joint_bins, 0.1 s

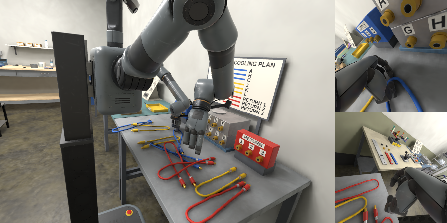R joints -6 127 -13 134 -76 89 -4, 243 -359 996, 0 0 -100, -77 -64 0, 13, tips 17 26 107, 26 67 109, 6 44 75, -13 40 67. L joints 84 40 -108 98 -120 83 -36, 475 131 818, 1 0 -100, -53 -85 0, 3, tips 17 -31 107, 25 -58 108, 6 -44 75, -13 -41 66. Torso joints 685. Base. Camera -91 -737 1279, 46 83 -30, 88 -46 8

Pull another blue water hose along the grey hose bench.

128 128 128 128 128 128 128 34 128 128 128 128 128 128 128 128 128 128 128 128 128 128 128 128 128 128 128 1 128 127 128 128 129 128 128 128 128 128 128 128 128 128 128 128
